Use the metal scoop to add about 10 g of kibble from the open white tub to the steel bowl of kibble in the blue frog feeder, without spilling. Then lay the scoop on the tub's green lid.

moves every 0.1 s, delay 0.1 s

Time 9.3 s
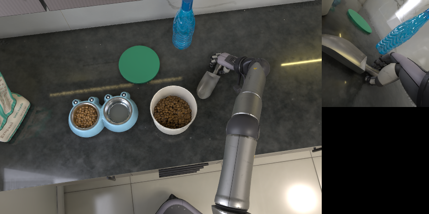C573 R559763365481598510427479565027t513519604i518557606m504559605r490560602e560693287

Rt500504500i500494500m500495500r500495500
Rt500504500i500494500m500495500r500495500
Rt500504500i500494500m500495500r500495500
Rt500504500i500494500m500495500r500495500
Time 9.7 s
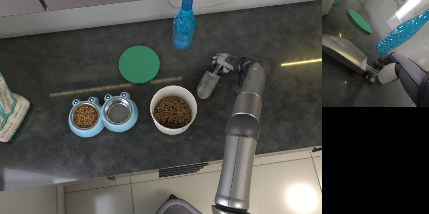C573 R559763365481598510427479565016t513523604i518550606m504553605r490554602e559693287

Rt500504500i500493500m500495500r500494500
Rt500499500i500493500m500495500r500499500
Rt500499500m500495500
Rm500495500r500501499
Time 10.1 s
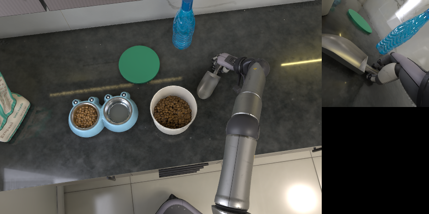C573 R559763365481598510427479565010t513522605i518544606m504547606r490551603e559693287

Rt500503500i500496499r500499499
R500499499t502517495i499491497m500497498r500498499
Rt503529489i498485493m500495496r500497499
Rt504534484i498481490m500494495r500496499
